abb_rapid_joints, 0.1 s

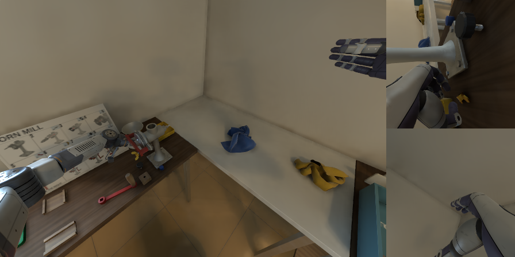R joints 33 59 27 123 -109 72 -76, 483 -368 572, 64 77 -2, 77 -64 -4, 96, tips 15 -12 123, 21 106 124, 4 106 125, -13 107 122, -28 104 102. L joints 63 46 -81 61 137 -47 -140, 677 260 29, 66 -20 -73, 30 95 0, 12, tips 18 -28 106, 18 -66 108, 6 -44 74, -10 -40 66, -21 -39 59. Torso joints 749. Head -2 40. Camera 135 -3 620, 76 -2 -64, -3 -100 0
T_ROB_R: MoveAbsJ [33.3,59.3,27.2,123.2,-108.9,72.3,-76.4], vmax, fine, tool0;
T_ROB_R: g_MoveTo 96.0;
T_ROB_R: Set_thumb [14.9,-12.0,123.1];
T_ROB_R: Set_index [21.1,105.6,124.2];
T_ROB_R: Set_middle [3.9,106.3,125.3];
T_ROB_R: Set_ring [-12.5,106.7,121.6];
T_ROB_R: Set_little [-28.1,104.4,102.2];
T_ROB_L: MoveAbsJ [62.7,46.0,-80.9,60.7,136.8,-47.1,-140.3], vmax, fine, tool0;
T_ROB_L: g_MoveTo 12.2;
T_ROB_L: Set_thumb [17.8,-27.5,106.4];
T_ROB_L: Set_index [17.6,-65.9,108.0];
T_ROB_L: Set_middle [6.3,-43.5,74.3];
T_ROB_L: Set_ring [-10.0,-40.1,66.2];
T_ROB_L: Set_little [-21.0,-39.0,59.2];
Set_torso [748.6];
Set_head [-1.6,40.1];

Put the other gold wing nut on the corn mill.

T_ROB_L: MoveAbsJ [62.4,46.0,-80.5,61.1,136.9,-46.6,-140.2], vmax, fine, tool0;
T_ROB_L: g_MoveTo 12.3;
T_ROB_L: Set_thumb [17.7,-27.4,105.9];
T_ROB_L: Set_index [17.7,-65.8,107.6];
T_ROB_L: Set_middle [6.0,-43.5,74.3];
T_ROB_L: Set_ring [-10.0,-40.1,65.6];
T_ROB_L: Set_little [-21.0,-39.0,59.4];
